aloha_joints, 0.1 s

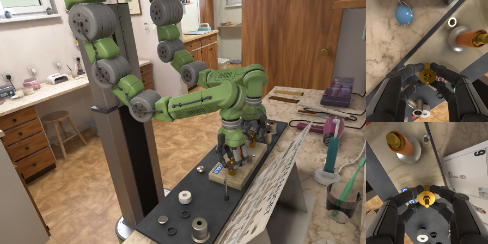R joints -12 9 22 74 130 134 164, 524 -103 82, 0 0 -100, 93 -36 0, 11, tips 19 -14 145, 18 13 145, -18 12 145, -18 -13 145. L joints -12 0 45 56 136 125 -167, 523 100 82, 0 0 -100, -72 -70 0, 10, tips 20 13 146, 18 -13 146, -18 -9 145, -18 12 146. Torso joints 789. Base. Camera 816 -739 593, -54 72 -43, 82 56 -10
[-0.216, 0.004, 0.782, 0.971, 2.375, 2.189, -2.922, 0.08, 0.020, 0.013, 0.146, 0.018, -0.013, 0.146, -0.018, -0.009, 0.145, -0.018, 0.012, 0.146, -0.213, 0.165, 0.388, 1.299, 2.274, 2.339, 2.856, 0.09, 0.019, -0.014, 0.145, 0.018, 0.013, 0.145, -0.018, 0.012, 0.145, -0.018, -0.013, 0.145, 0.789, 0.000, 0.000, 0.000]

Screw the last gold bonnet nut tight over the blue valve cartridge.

[-0.215, -0.003, 0.792, 0.977, 2.368, 2.198, -2.923, 0.06, 0.019, 0.016, 0.146, 0.018, -0.014, 0.145, -0.018, -0.014, 0.145, -0.018, 0.014, 0.145, -0.213, 0.161, 0.394, 1.302, 2.267, 2.347, 2.849, 0.08, 0.019, -0.014, 0.144, 0.018, 0.014, 0.145, -0.018, 0.012, 0.144, -0.018, -0.012, 0.145, 0.789, 0.000, 0.000, 0.000]
